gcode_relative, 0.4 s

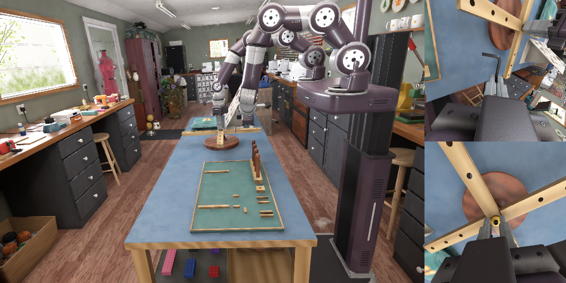R 524 -219 106, -1 -1 -100, 29 96 -1, 20. L 394 -32 165, 0 -70 -71, 1 -71 70, 5. Base. Camera 466 1061 484, 8 -94 -34, -100 -6 -7

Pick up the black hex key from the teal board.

T1 G91 G1 X-0.1 Y-0.1 Z0.0 A0.3 B-0.3 C0.3 S4.6
T2 G91 G1 X0.0 Y0.0 Z0.0 A0.0 B0.0 C0.0 S0.0
